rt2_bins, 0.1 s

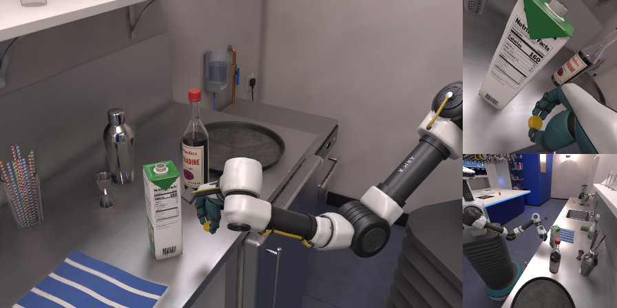R 543 -296 87, 2 -7 -100, 15 -99 8, 20, tips 15 28 124, 24 62 125, 7 63 125, -10 42 56, -22 42 51. Camera 763 513 746, -27 -83 -49, -95 30 2

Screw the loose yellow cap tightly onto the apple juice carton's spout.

0 123 127 140 123 127 151 242 128 128 128 128 128 128 128 128 128 128 128 128 128 128 128
